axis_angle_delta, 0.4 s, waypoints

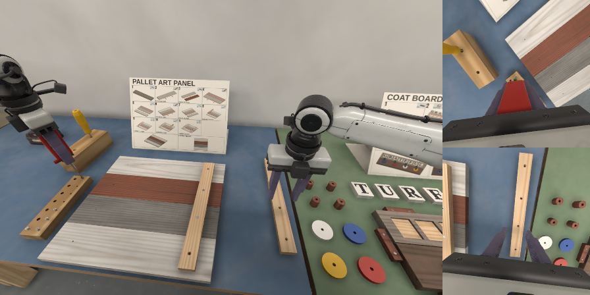R 454 -176 88, 1 0 -100, -11 -99 0, 54. L 560 487 139, 1 0 -100, -59 -81 0, 42. Base. Head 0 40. Camera 155 0 515, 77 0 -64, 0 -100 0

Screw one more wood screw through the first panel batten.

right position: 0.0 0.0 0.0
left position: -0.4 -0.7 3.6; rotation: -0.15 0.96 -0.23 0.3; gripper: 3.2
base: 0.0 0.0 0.0
head: -0.1 0.0
